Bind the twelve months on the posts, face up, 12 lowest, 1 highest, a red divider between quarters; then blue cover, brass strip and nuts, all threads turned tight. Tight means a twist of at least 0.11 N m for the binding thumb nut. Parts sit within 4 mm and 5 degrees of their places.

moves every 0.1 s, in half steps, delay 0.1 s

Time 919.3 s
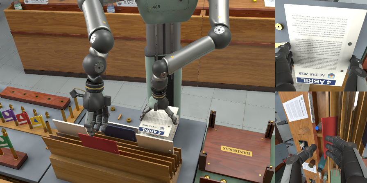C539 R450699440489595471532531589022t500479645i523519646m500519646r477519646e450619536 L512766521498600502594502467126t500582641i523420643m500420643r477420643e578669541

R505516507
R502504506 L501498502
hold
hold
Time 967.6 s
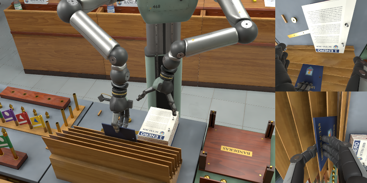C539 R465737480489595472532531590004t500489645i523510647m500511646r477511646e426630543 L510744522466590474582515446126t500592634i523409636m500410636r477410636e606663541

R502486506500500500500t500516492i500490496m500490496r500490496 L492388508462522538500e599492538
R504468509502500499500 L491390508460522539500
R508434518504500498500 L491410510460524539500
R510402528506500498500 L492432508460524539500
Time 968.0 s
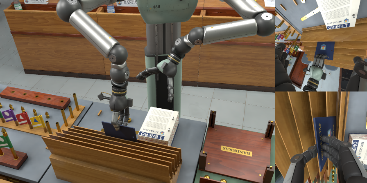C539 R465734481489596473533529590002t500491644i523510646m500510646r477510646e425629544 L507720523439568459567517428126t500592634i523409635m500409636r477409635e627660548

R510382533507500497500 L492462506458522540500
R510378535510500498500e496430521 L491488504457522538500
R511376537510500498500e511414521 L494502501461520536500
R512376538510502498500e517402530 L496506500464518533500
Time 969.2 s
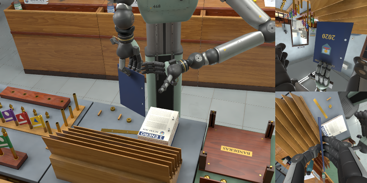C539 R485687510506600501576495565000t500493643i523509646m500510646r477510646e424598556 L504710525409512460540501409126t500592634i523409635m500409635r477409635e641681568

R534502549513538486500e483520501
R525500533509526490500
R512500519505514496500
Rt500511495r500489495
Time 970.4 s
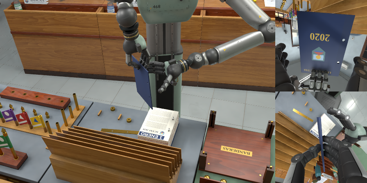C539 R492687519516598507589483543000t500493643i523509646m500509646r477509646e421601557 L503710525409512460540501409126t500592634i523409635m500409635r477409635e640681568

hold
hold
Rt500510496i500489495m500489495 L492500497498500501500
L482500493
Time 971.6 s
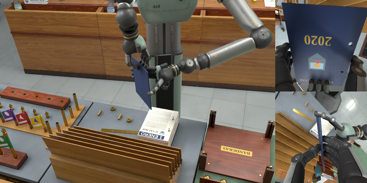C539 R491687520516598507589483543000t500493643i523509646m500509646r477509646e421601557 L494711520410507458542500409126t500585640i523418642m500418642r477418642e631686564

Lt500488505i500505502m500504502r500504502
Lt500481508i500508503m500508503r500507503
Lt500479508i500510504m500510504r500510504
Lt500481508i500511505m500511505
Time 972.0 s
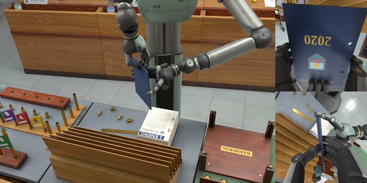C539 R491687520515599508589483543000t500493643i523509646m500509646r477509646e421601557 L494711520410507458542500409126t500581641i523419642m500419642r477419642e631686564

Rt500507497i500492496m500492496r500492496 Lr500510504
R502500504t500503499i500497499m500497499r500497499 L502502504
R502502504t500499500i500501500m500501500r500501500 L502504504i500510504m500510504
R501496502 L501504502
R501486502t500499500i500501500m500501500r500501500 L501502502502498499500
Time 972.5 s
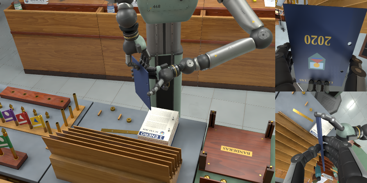C539 R491688520516599507589483543002t500491644i523510646m500511647r477511647e421601557 L494712520410507458542500409126t500582641i523419642m500419642r477419642e631686564

R499464503r500501500 L506512504509494492500
R492454506500496500500t500497500i500503500m500503500r500503500e501472517 L510524504517492484500
R473484518498482501500t500492500i500507500m500506500r500506500e488482523 L515540504527486476500
R452528531494466502500t500491501i500507500m500507500r500507500 L518550506535482470500
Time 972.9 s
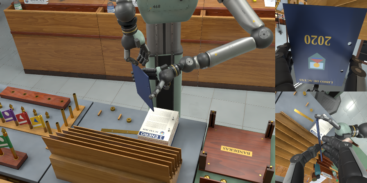C539 R489682521515599508586483548007t500488644i523513646m500513647r477513647e419597560 L496718520414522454549506413126t500582641i523419642m500419642r477419642e632685563

R432566544491450504500t500492501 L517552504536482467500
R419586550489442505500 L513548501534484468500
R417596555490438507500 L513546501533484471500
R419594554491438508500t500498500i500501500e452544529 L514546503531484471500
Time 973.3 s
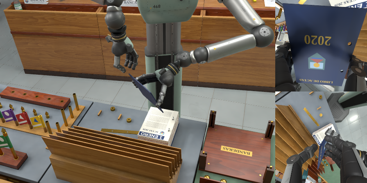C539 R475696529510599505565489576019t500482645i523518646m500518647r477518647e410603565 L499728520427549453560514422126t500582641i523419642m500419642r477419642e630682560

R421596555491438510500e454544530 L517548504531484471500
R427600553491440510500e455560528 L519550503535484470500
R444600541492454508500e462576518 L520556502538482466500
R463592526494470507500e476572504 L522560500541480463500t500483507i500511504r500511504
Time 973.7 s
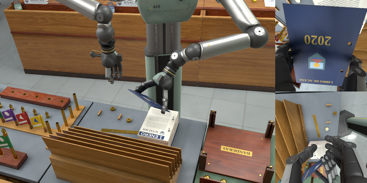C539 R458718541503600502526498596020t500480645i523518646m500518647r477519647e400615572 L503740521445574460573518434126t500582641i523419642m500419642r477419642e622678553

R483562512497484503500e493548494 L519562498541478463500
R497530503e499524494 L520562500541478463500
R503510503e502510495 L523562503543480462500
Re501504497 L521558504541480463500e393480478
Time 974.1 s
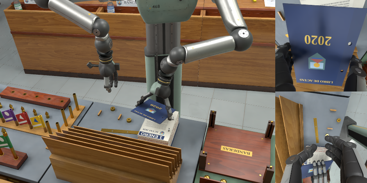C539 R454731543500600500516500599021t500480645i523518646m500518647r477519647e396626573 L508754520473594479586514451126t500582641i523419642m500419642r477420642e603676545

L517554504536482467500e394468480
L514544503529486472500e408464487
L512524502519490483500e439474494
L507510501508494492500e468484496
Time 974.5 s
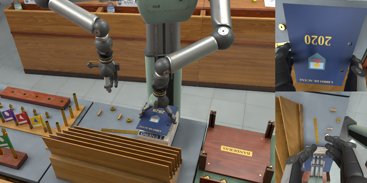C539 R454731543501600500516500599021t500480645i523518646m500518647r477519647e396626573 L511766521497600502594504465126t500582641i523419642m500419642r477420642e579670542

hold
L505498502500500500500
hold
L501498502
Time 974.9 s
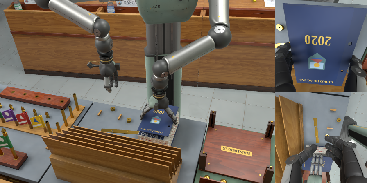C539 R455730543500600500516500599021t500480645i523518646m500518647r477519647e396626573 L512766521498600503594503466126t500582641i523419642m500419642r477420642e578669541

hold
L502502504
L503506503501502502500
L503508503
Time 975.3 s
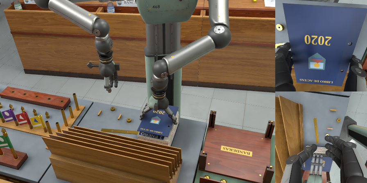C539 R454731543501600500516500599021t500480645i523518646m500518647r477519647e396626573 L512767521498600503594503466126t500582641i523419642m500419642r477420642e578669541

L503508501
L501510502
L501510502
L501508502
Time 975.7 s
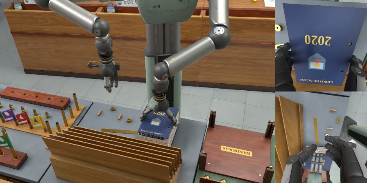C539 R454731543500600500516500599021t500480645i523518646m500518647r477519647e396626573 L512769521497600504594504465126t500582641i523419642m500419642r477420642e578670542

L501508502
L502508504
L503506503
hold
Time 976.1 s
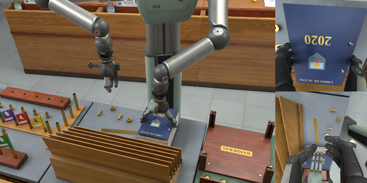C539 R454731543501600500516500599021t500480645i523518646m500518647r477519647e396626573 L512772521497600503594504465126t500582641i523419642m500419642r477420642e577671542

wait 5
Lt500484507r500511505
L503498503
hold
hold
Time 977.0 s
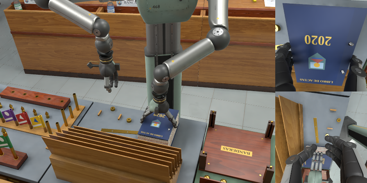C539 R454731543501600500516500599021t500480645i523518646m500518647r477519647e396626573 L512772521497600503594504465126t500583641i523420642m500420643r477420643e577672542

L502500504498500501500t500488505i500507503m500506503r500507503
L502502504t500497502i500502501m500502501r500502501
L502502504498500501500t500501500i500499500m500499500r500499500
R503498501 Li500499499m500499499r500499499
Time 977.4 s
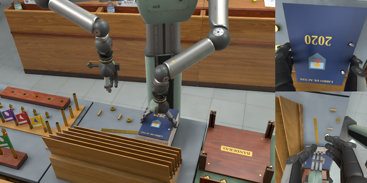C539 R454731543501600500516500599021t500480645i523518646m500518647r477519647e396626573 L512772521497600503594504465126t500584640i523419642m500419643r477420643e578672542

R505500496 Lt500500499i500499499m500499499r500499499
R512504486 L503492501i500499499m500499499r500499499
R524526459e527518456 L504472500t500503497i500496497m500496497r500496497
R533554440e542532436 L507446501t500508495i500492495m500492495r500493495e509462485
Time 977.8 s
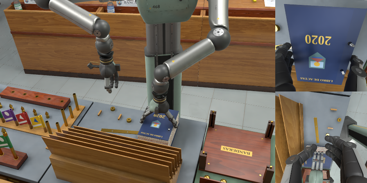C539 R455731541500600500516500599021t500480645i523518646m500518647r477519647e397626571 L512772521497600502594504465126t500585640i523418641m500418642r477418642e578672542

R526588459e536558446 L519412503t500508495i500492495m500492495r500492495e528428475
R513610484e522574469 L538388508m500494496r500494496e546394470
R503618503e518572477 L567384515e567374474
R501614506e522562480 L591394520e588386486
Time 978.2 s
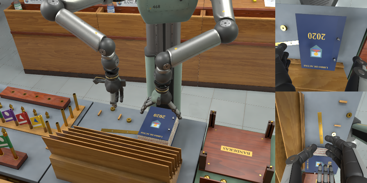C539 R460752532500600501516499599021t500480645i523518646m500518647r477519647e406641559 L517752521496600502594504465126t500592635i523410636m500410636r477411637e589650536

R502616504 L612418522r500499499e602404504
R504618500e526580489 L622438522e609428521
R504606500e521580498 L629452521
R501580502e520554496 L624458521
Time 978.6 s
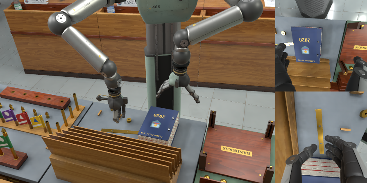C539 R459775533499600501516499599021t500480645i523518646m500518647r477519647e410653556 L538737525496600502594504466126t500593634i523410636m500409636r477410636e607636538

R499546503497500499500 L622460522e605452548
R501516502 L622458522499500498500e596442557
R501502502 L621458522
L616460522
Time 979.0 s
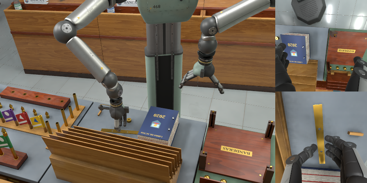C539 R459787533500600500516500599021t500480645i523518646m500518647r477519647e413660555 L564728529496600502594504466126t500593634i523410636m500409636r477409636e631626549

L601466518
L578474515
L544486507
L516494502
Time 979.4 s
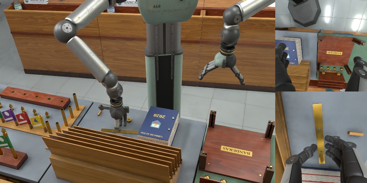C539 R459787533500600500516500599021t500480645i523518646m500518647r477519647e413660555 L586721533496600502594504466126t500593634i523410636m500409636r477409636e649623564

L501498502
L499498503
hold
hold
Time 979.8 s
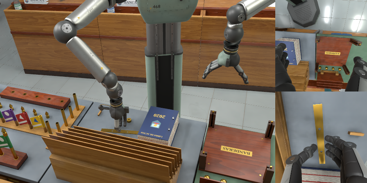C539 R459787533500600500516500599021t500480645i523518646m500518647r477519647e413660555 L588720533496600502594504466126t500593634i523410636m500409636r477409636e651623565

R501500502
R499502503
R499506503
R497508503
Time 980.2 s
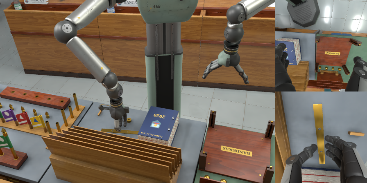C539 R459787533500600500516500599021t500480645i523518646m500518647r477519647e413661555 L588720533496600502594504466126t500593634i523410636m500409636r477409636e651623565

R499510503500502500500
R499510503
R500508500
R500508500
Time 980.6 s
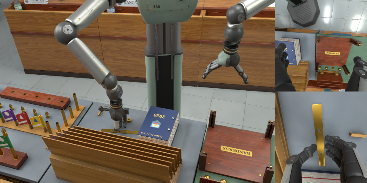C539 R459790533500600500517500599021t500480645i523518646m500518647r477519647e414662555 L588720533497600502594504466126t500593634i523410636m500409636r477409636e651623565

R501510502
R499510503
R499508503
R501498502
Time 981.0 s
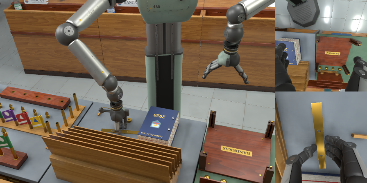C539 R459792533500600500517500599020t500480645i523518646m500518646r477518647e414663555 L588720533496600502594504466126t500593634i523410636m500409636r477409636e651623565

Rm500501500
R498498501
hold
hold
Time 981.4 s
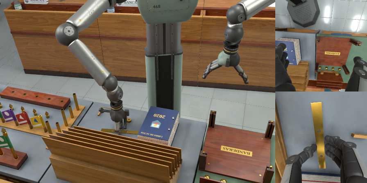C539 R459792533500600500517500599021t500480645i523518646m500518646r477518647e414663555 L588720533496600502594504466126t500593634i523410636m500409636r477409636e651623565

hold
hold
R500500500
R500502500m500499500r500499500
Rt500504500i500496500m500496500r500495500
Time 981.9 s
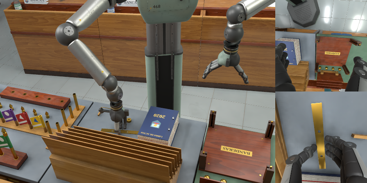C539 R459792533500600500517500599021t500480645i523518646m500519646r477518647e414663555 L588720533496600502594504466126t500593634i523410636m500409636r477409636e651623565

hold
Rt500504500i500496500m500495500r500495500
R499502503500500500500t500504500i500496500m500495500r500495500
Rt500504500i500496500m500495500r500495500
